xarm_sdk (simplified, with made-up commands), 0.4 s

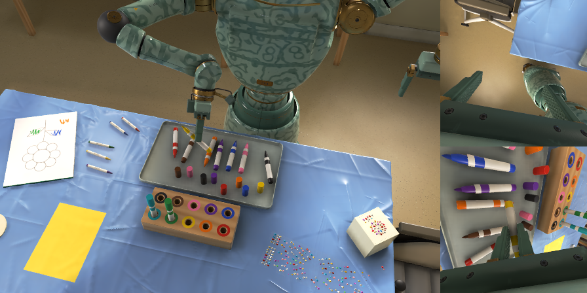R 479 -160 91, 57 0 -82, 79 27 55, 14. L 362 440 304, 0 0 -100, 0 -100 0, 110. Base. Camera 1195 73 1046, -58 -13 -80, -23 97 1
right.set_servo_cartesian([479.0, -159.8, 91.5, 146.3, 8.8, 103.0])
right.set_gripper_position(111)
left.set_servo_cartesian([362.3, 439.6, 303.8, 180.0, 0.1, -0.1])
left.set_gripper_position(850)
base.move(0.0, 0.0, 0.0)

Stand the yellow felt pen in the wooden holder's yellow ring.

right.set_servo_cartesian([548.8, -147.3, 104.6, 149.6, 21.5, 114.5])
right.set_gripper_position(0)
left.set_servo_cartesian([362.7, 439.8, 303.6, 179.9, 0.1, -0.1])
base.move(0.0, 0.2, 0.0)
